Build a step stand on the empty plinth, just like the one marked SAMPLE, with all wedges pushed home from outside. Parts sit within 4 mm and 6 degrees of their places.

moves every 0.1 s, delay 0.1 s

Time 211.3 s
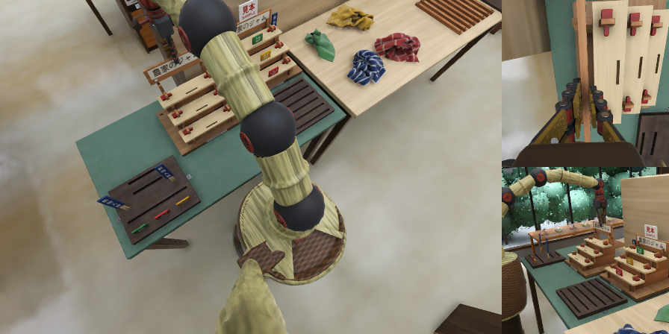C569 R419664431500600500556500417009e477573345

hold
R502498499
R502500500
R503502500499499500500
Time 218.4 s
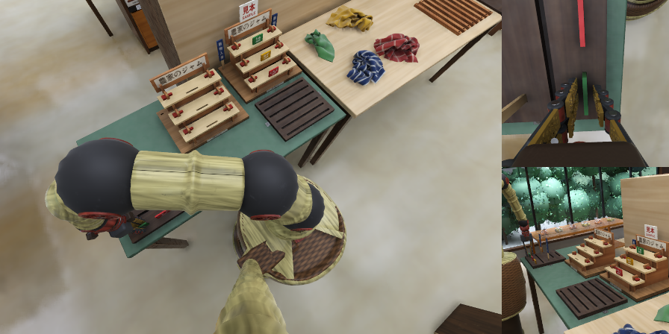C569 R384723268501600499556499417024e449571270

hold
hold
hold
hold
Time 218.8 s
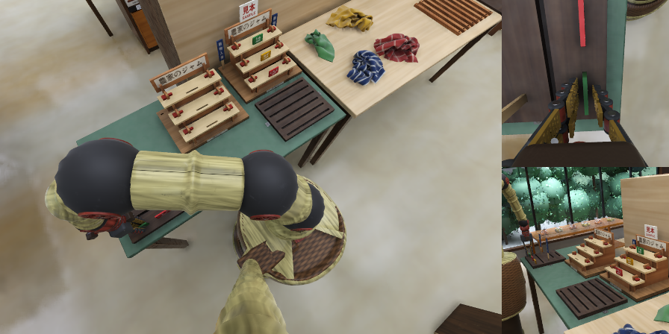C569 R384723268501600499556499417020e449571270

hold
hold
hold
hold
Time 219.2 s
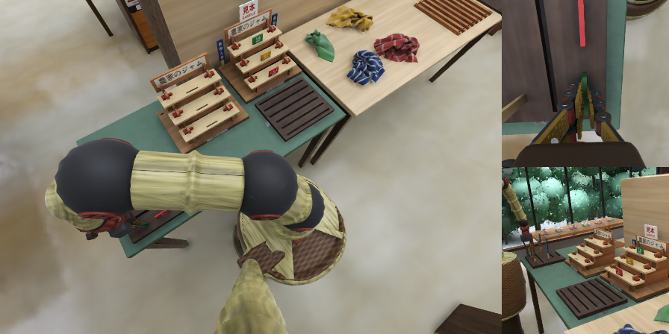C569 R384723268501600499556499417005e449571270

hold
hold
hold
hold
R501488500
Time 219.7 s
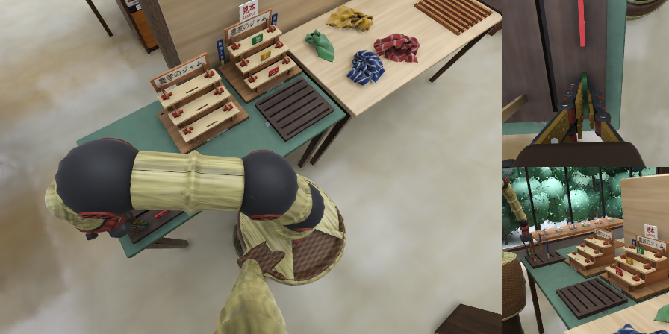C569 R384723268501600499556499417005e449571270

R501477500
R501459500
R502446502
R503435506
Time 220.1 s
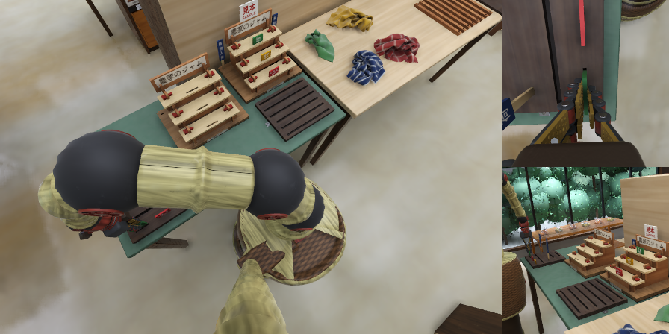C569 R384712268500600499556500417005e453566270

R504431510
R506431517
R508434524
R512441535
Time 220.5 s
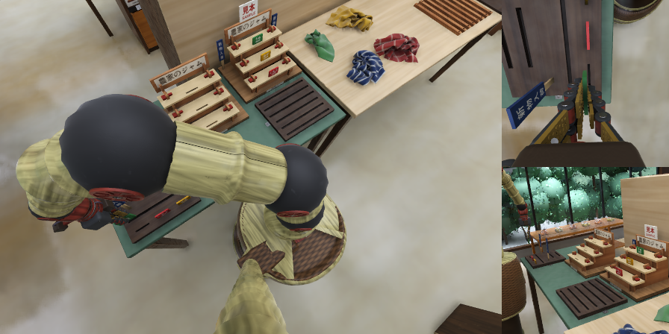C569 R385686273500600499556500417005e465552272

R515449545
R518463555
R520476562
R522490566
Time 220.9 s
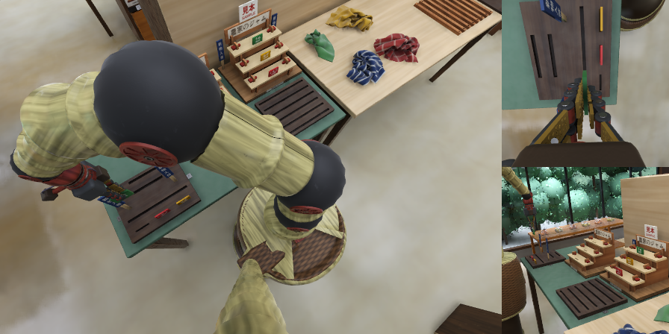C569 R392667295500600499556499417005e479542281

R522499567
R522505567
R522507567502499500500
R523507568
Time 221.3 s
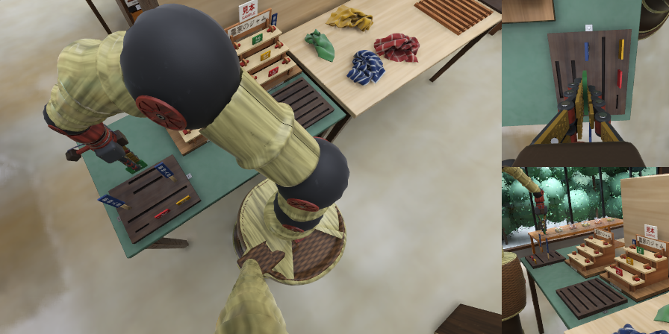C569 R399668317500600498556498417005e482541287

R523507568
R523507568
R523507568
R523508568
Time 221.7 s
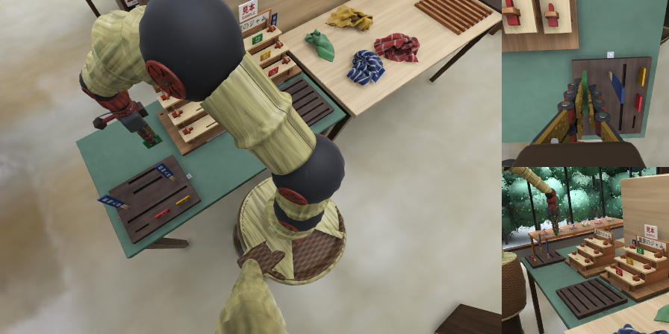C569 R408672347500600499557499418005e482544301

R523508568
R523508567
R523507568
R523507568
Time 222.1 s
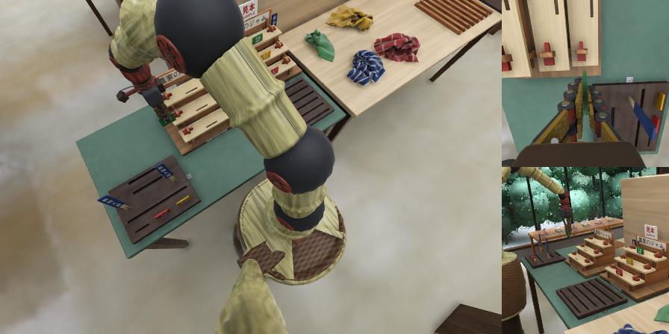C569 R417675373500600499557499418005e482549314

R523507568
R522508566
R522507564
R520506557
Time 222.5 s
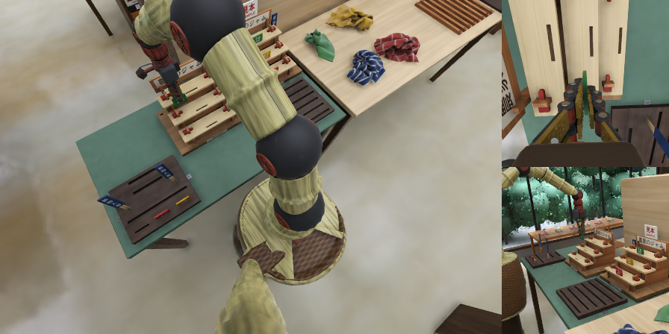C569 R424678396500600499557499418005e482555324

R517505548
R512504534
R508502522
R505500510
